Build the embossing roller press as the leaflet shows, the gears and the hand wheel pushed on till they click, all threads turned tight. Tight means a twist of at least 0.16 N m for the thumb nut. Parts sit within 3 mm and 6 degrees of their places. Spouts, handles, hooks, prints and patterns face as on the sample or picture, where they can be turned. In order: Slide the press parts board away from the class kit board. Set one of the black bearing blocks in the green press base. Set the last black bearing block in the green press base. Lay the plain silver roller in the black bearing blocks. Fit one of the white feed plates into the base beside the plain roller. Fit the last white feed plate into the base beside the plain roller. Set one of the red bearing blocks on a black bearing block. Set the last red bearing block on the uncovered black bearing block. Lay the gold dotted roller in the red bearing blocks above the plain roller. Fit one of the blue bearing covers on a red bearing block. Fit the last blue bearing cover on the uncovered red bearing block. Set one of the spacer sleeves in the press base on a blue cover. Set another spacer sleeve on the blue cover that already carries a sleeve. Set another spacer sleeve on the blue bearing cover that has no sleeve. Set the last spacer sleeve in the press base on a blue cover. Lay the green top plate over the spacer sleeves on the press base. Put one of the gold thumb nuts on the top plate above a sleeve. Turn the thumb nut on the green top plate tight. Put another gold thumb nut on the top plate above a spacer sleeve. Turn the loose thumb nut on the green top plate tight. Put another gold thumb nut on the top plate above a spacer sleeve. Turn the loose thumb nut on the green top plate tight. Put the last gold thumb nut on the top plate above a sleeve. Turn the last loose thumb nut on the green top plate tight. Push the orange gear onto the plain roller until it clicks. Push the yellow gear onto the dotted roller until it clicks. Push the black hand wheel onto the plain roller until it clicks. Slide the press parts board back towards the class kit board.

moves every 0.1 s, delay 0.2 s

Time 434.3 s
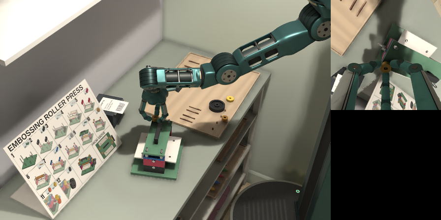C540 R494789581500600500476500403025t500479652i518510652m482510651e554729577

R496479524498498502500i502501500
R495493545497497502500t500498500i502501500m498501500
R499504559497497502500t500497501i503501501m498501501
R504508562497497501500m498501501
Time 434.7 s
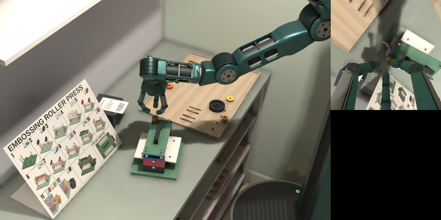C540 R492782587498600498478498402027t500478652i519511652m481511651e554731579

R511511561497497501500m498501501
R515511560498498501500t500499500
R519512559499499501500
R521512557499499500500
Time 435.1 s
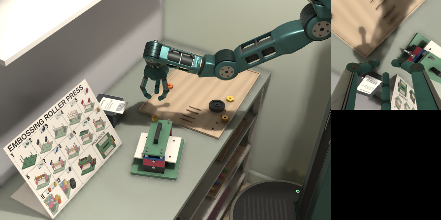C540 R494786613497600494482493402032t500476652i521512652m479512652e557737594

R525512556499499500500
R528511555500498500500
R531511553
R534511551
